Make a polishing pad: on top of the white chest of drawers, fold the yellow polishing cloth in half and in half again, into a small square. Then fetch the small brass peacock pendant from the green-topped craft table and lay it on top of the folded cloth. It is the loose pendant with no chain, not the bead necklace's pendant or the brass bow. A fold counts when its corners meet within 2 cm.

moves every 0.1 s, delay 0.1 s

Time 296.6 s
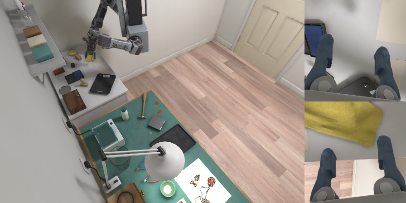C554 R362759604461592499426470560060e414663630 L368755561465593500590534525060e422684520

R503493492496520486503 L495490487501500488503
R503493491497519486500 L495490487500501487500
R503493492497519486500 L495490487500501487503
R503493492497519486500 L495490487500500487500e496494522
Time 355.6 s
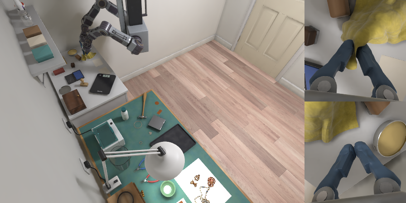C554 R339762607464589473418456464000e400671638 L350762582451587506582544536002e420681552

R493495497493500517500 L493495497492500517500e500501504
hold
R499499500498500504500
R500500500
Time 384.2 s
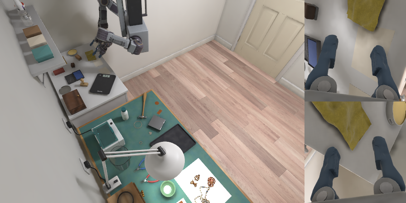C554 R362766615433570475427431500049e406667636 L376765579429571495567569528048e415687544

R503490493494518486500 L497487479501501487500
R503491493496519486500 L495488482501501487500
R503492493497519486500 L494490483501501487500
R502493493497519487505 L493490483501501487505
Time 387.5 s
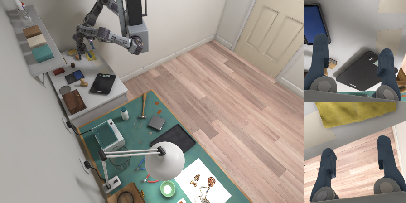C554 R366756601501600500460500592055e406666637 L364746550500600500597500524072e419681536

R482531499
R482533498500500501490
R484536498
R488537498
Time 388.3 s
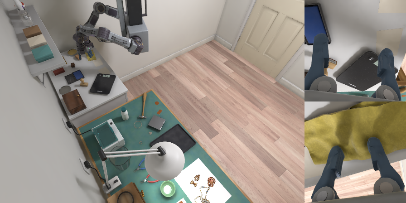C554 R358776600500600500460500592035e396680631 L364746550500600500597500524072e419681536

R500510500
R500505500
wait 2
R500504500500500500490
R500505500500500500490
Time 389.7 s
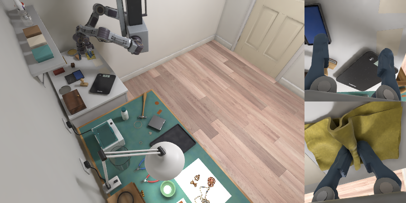C554 R357779600500600500460500592003e394683630 L364746550500600500597500524072e419681536

R501499500
R501496500
hold
R500496500
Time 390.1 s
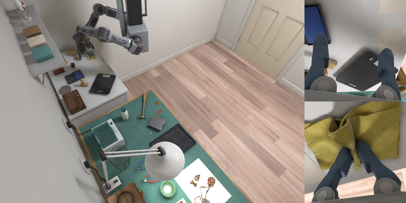C554 R357779600500600500460500592002e394683630 L364746550500600500597500524072e419681536

hold
hold
hold
R500490500500499500500
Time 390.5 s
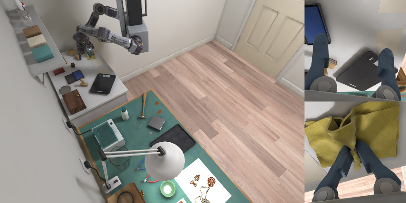C554 R357778600500600500460500592002e395682630 L364746550500600500597500524072e419681536

R500479500500497500500
R499467500500496500500
R498460500500494500500
R498461499501492500500
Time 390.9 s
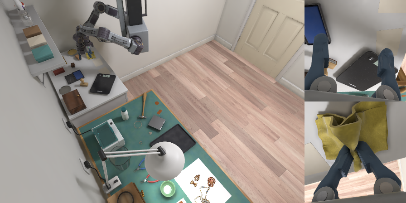C554 R357771600500600500457500590002e396679631 L364746550500600500597500524072e419681536

R497466499501488500500
R495476498501484500500
R493484498501480501500
R492492499500478501500
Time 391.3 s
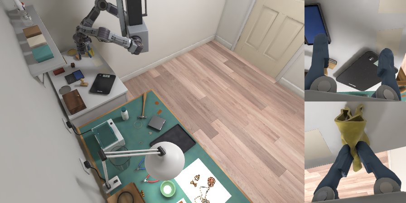C554 R356761600500600500446500584002e401674632 L364746550500600500597500524072e419681536

R492496499500476502500
R493498498500476502500
R493499498501476502500
R493499498501476502500
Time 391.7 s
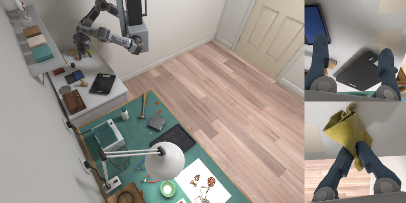C554 R354760599498600500426498567002e402673630 L364746550500600500597500524072e419681536

R493500499501476502500
R493500498500476502500
R492500498500477502500
R492500498500477502500
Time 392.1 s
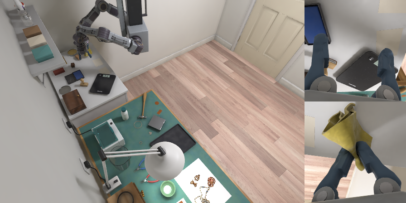C554 R352760599496600500411496546002e402674628 L364746550500600500597500524072e419681536

R493500498501476502500
R493500498501476501500
R493499498501476501500
R493499498500476502500
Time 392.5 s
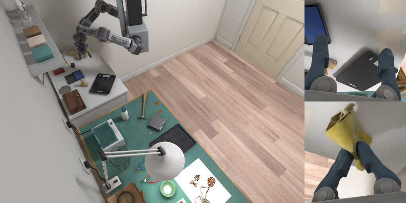C554 R349759598494600500403494522002e403674626 L364746550500600500597500524072e419681536

R493500498500476502500
R493500498500476502500
R493500498501477502500
R492500498501477502500
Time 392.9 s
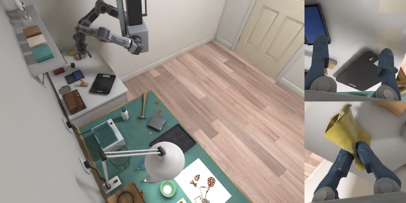C554 R347759597492600498400492496002e402675625 L364746550500600500597500524072e419681536

R493500498500476502500
R492500498500476502500
R493499498500477501500
R494500499500484501500
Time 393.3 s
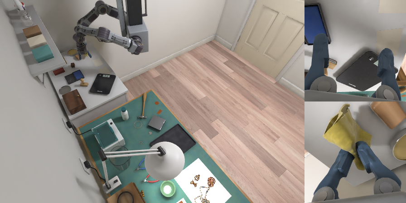C554 R345759597491600497405490471002e402677624 L364746550500600500597500524072e419681536

R497500499
hold
hold
R500500500500499500500
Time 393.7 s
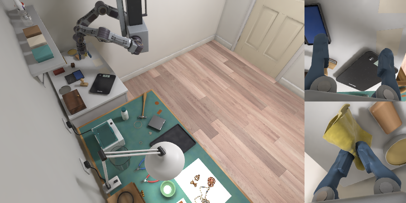C554 R344759597491599496409490461002e401677624 L364746550500600500597500524072e419681536

hold
hold
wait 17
R501505500499506501500
R502510501498513502500
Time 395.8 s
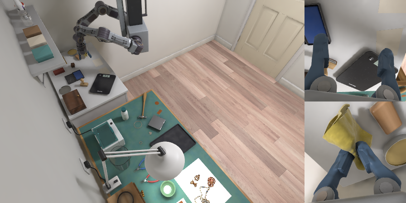C554 R344759597491599496409490460002e401677624 L364746550500600500597500524072e419681536

R504514502496517504500
R506515503494518507500
R511513505492514511500e509486505
R515511507491509515500e513481506
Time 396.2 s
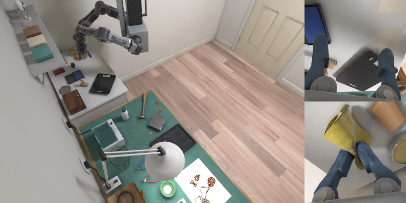C554 R344763597487599494404485474002e402677624 L364746550500600500597500524072e419681536

R518508508491505517500e515479509
R520507509491503519500e513482510
R520507509492501520500e511486508
R519508509492500521500
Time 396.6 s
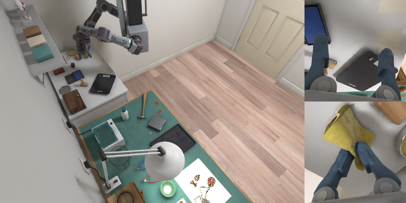C554 R349766599469594486407467485002e406671626 L364746550500600500597500524072e419681536

R518508508492498521500e504495503
R517509508492497521500e498501503
R516510507493496521500e493506500
R516511507494496521500e488512498
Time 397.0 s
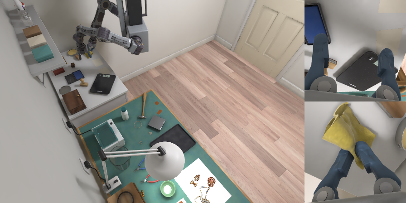C554 R355769602449583478417446488002e408669627 L364746550500600500597500524072e419681536

R515513506496496519500e484517497
R514514506497495518500e480522497
R512515506499495516500e479526496
R511514505499495514500e482527491
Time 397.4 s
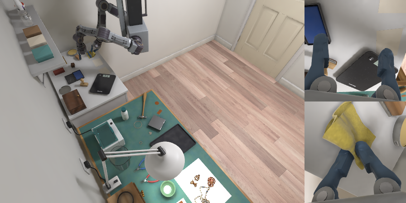C554 R360773604434570472430429487002e403673627 L364746550500600500597500524072e419681536

R508510503500496510500e488520491
hold
hold
hold
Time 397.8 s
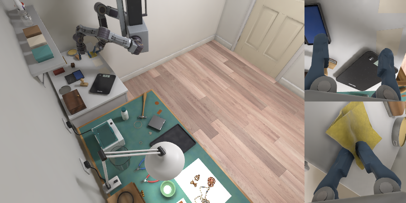C554 R363776605428561468440421485002e399680625 L364746550500600500597500524072e419681536

hold
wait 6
R500499500500500500510
R500497500500500500512
R500496500
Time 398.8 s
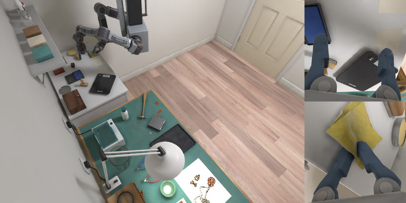C554 R363776605427561468441421484002e399680625 L364746550500600500597500524072e419681536

R500495501500500500516
R504494503
R511493505500500499512
R518489508502499498500
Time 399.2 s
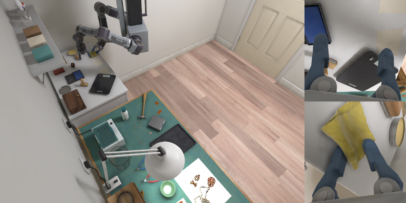C554 R363775605427561468441421484023e399679625 L364746550500600500597500524072e419681536

R521484510504498495514
R519479510508497491500
R515475508511496486513
R506473505513496483500
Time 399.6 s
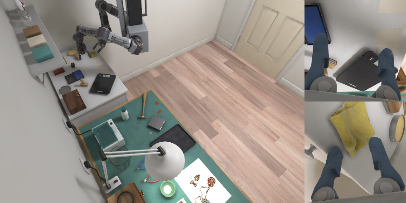C554 R369770608430565469438424481041e404672628 L364746550500600500597500524072e419681536

R497473504512497480508
R487475503511500479500
R480477503509502478506
R475478504508504477500
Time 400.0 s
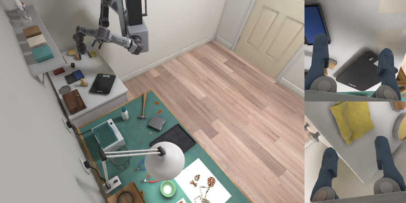C554 R369763610445580477425441470054e412661640 L364746550500600500597500524072e419681536

R473479504508505477505
R472480505508505477500
R473480505508505478506
R473480505508505478500
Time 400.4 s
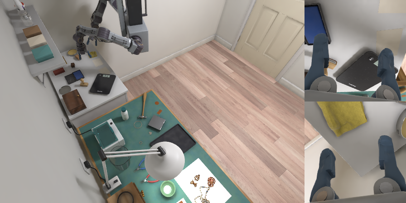C554 R361756611466593487412463470063e412660645 L364746550500600500597500524072e419681536

R473480505508506478505
R474481504507506479500
R477482503506505481500
R484487502504503487500
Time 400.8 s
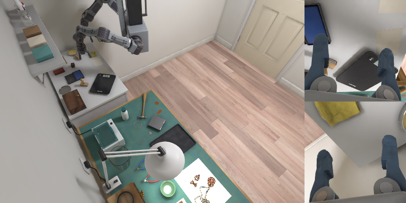C554 R352750613488599496404488473072e407664642 L364746550500600500597500524072e419681536

hold
R497497500501501497500
hold
R499500500
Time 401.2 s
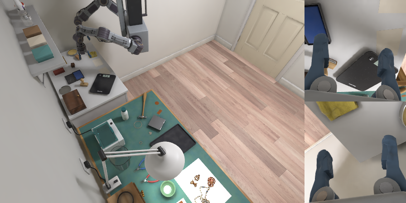C554 R348746613500600500403500475072e403668639 L364746550500600500597500524072e419681536

hold
hold
hold
B499502500
B498505501
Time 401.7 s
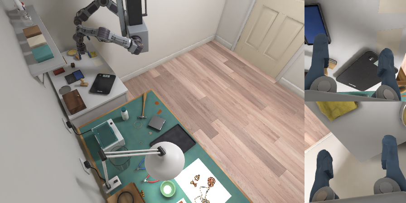C554 R348746613500600500403500476072e403668639 L364746550500600500597500524072e419681536

B497509502
B495513502
B493516502
B492520503
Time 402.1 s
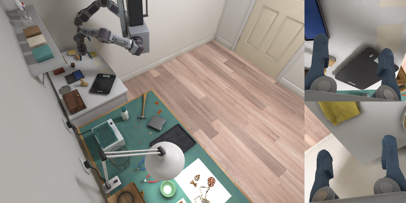C554 R350746609500600500403500475072e405668636 L366746546500600500597500524072e421681533

R501500500 B490524504
B489528505
B488531505
B486534506
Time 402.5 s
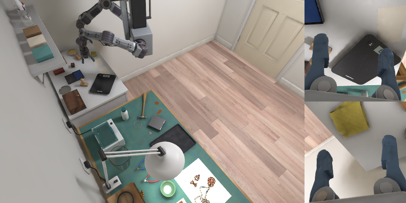C554 R357746599500600500403500474072e411668627 L374746536500600500597500525072e428681524

B485537506
B483540507
B482544507
B481547508
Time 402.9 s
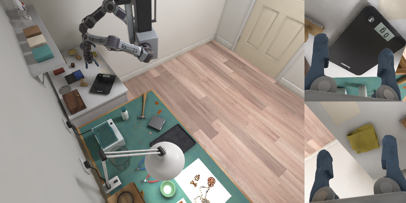C554 R367746583500600500404500472072e420668613 L385746521500600500596500527072e439681510

B480550508
B479552508
B478555509
B476557510
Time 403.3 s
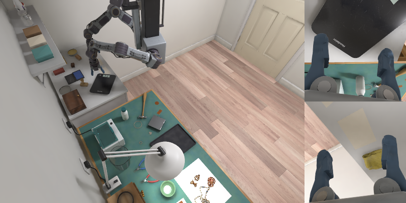C554 R381746562500600500405500470072e433668594 L400746500500600500596500529072e454681492

B475560510
B475562510
B474564510
B473565511
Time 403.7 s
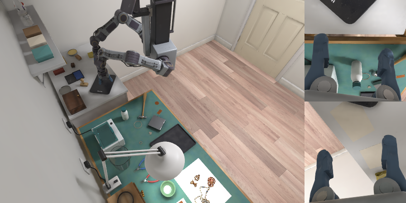C554 R399746538500600500405500467072e449668571 L420746477500600500595500532072e473681470

B472567511
B472569511
B471570511
B471571512
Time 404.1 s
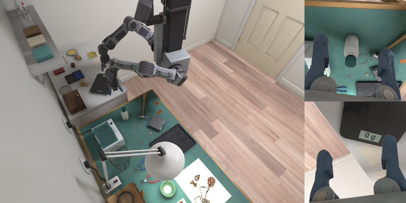C554 R419746511500600500407500464072e468668547 L442746451500600500594500535072e496681446

B470572512
B470573512
B470573512
B470574512
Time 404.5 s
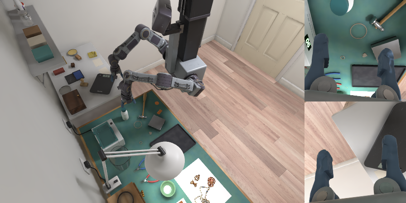C554 R442746484500600500408500461072e489668521 L467746424500600500592500538072e520681421

B469574512
B469574512
B470573512
B470573512
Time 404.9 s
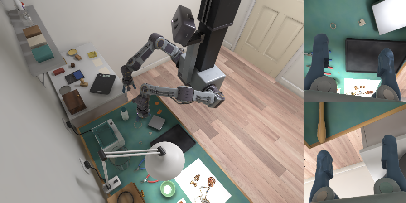C554 R466746456500600500409500458072e512668495 L493746397500600500591500542072e547681397

B470573512
B470572512
B471570512
B472569512
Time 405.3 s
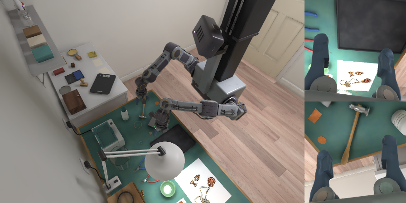C554 R490746430500600500411500455072e536668470 L520746372500600500589500545072e573681373

B472568511
B473567511
B473565511
B474563510
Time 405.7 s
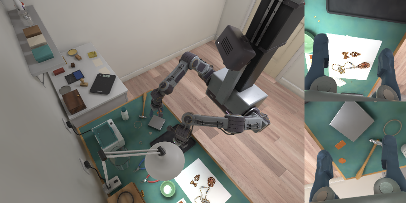C554 R514746406500600500412500452072e558668448 L545746349500600500588500548072e599681352

B475561510
B476559510
B477557509
B478554509
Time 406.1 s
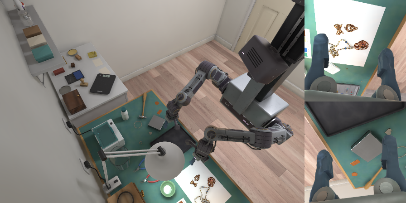C554 R536746386500600500414500449072e579668428 L569746330500600500586500550072e623681334

B479551508
B480548508
B481545507
B483543507
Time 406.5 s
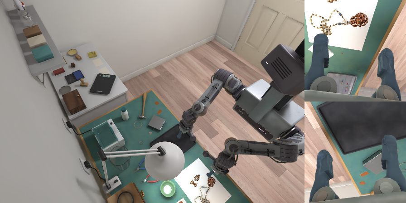C554 R555746369500600500415500447072e597668412 L589746314500600500585500552072e643681319

B484540507
B486536506
B487532505
B488529505
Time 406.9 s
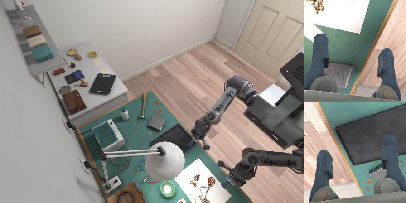C554 R569746357500600500416500446072e612668400 L604746302500600500584500554072e660681308

B489526505
B491523504
B493519503
B494515502
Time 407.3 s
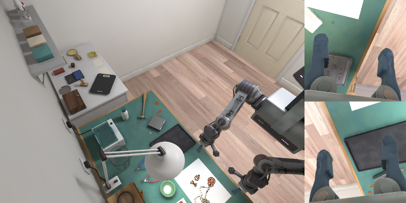C554 R579746349500600500417500445072e621668392 L615746295500600500584500555072e670681300

B495511502
B497507501
hold
hold
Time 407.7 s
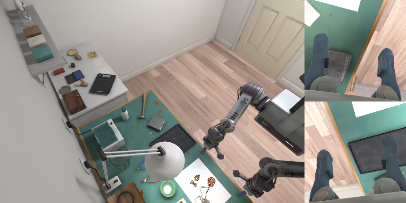C554 R583747346500600500417500444072e626668389 L619746292500600500583500555072e675681297

hold
hold
hold
R499507494498500498496 L496508500501500501497
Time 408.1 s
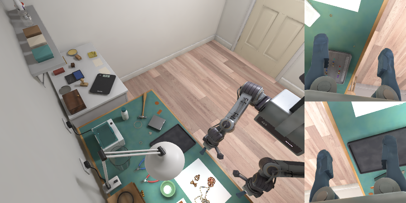C554 R582746346500600500417500444072e626668389 L619746292500600500583500555072e675681297

R498516487496500496487 L492516501503500502491
R496528477493500494500 L487529501505500503500
R494537469491501492483 L483538502507500505484
R493544464489501490500 L480545502508500506500
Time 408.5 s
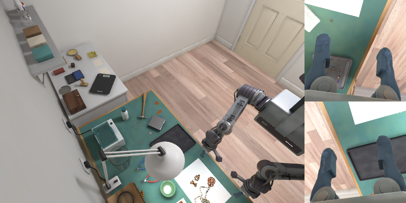C554 R582752342504600495417501444057e623671388 L616752292498600503583500555063e674684296

R493547461488501489485 L478548502509500506491
R493549460487501489500 L477549502509500506500
R493549460487501489488 L477550502509500506494
R493549462488501490500 L479550502508500506500
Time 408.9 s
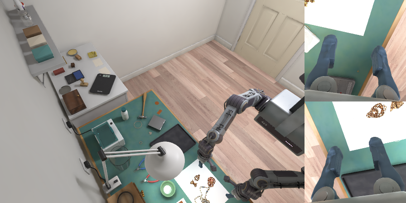C554 R579766330516597483417504445038e614686383 L609767293493599512583499555049e671694293

R494549467490501491500 L481550501507500506500
R496547477492501494500 L486548501505500504500
R498545487 L492544500503500503500
R499539494 L496538501
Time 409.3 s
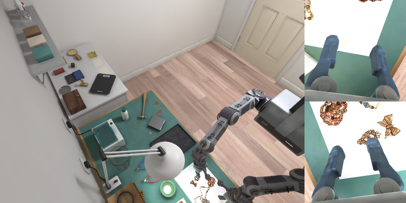C554 R577781320525593474417507445032e610707378 L604782293488597520583499555046e667707294

R500532497 L499532500
R500521499 L499521500
hold
hold
